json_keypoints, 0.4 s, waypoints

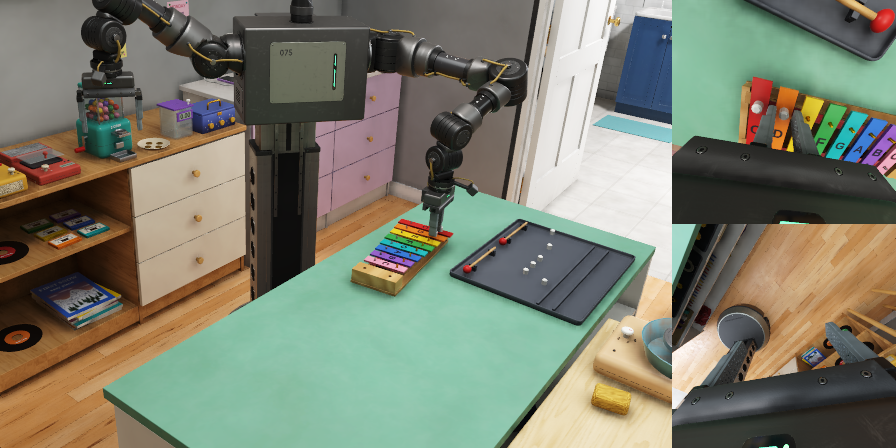R 350 -528 1146, 0 0 -100, 0 -100 0, 110. L 451 283 843, 0 0 -100, 68 -73 0, 23. Base. Camera 1994 -529 1688, -85 29 -44, 30 95 5
{"right": {"points": [350.2, -527.8, 1266.4, 350.1, -462.7, 1146.4, 350.1, -592.7, 1146.4]}, "left": {"points": [451.1, 282.8, 962.9, 465.4, 267.3, 842.8, 436.2, 298.5, 842.9]}, "base": [0.0, 0.0, 0.000]}

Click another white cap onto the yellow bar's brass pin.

{"right": {"points": [349.9, -527.4, 1266.9, 349.9, -462.3, 1147.0, 349.9, -592.3, 1146.9]}, "left": {"points": [450.0, 336.3, 1005.5, 468.3, 321.0, 885.5, 431.5, 351.8, 885.5]}}
